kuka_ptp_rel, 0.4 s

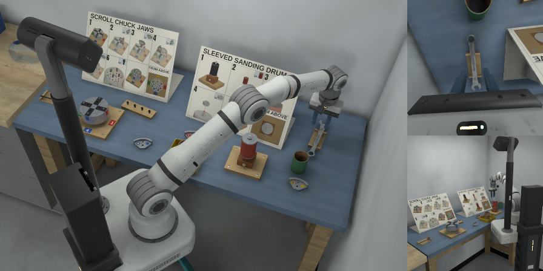R joints 1 55 51 0 74 148, 776 -13 987, 0 0 -100, -51 86 0, 36. Torso joints 506. Base. Camera -233 -716 2203, 37 55 -75, 84 -55 1

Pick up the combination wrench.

PTP_REL {A1 0.13, A2 3.91, A3 -2.30, A4 0.05, A5 -1.20, A6 0.33}
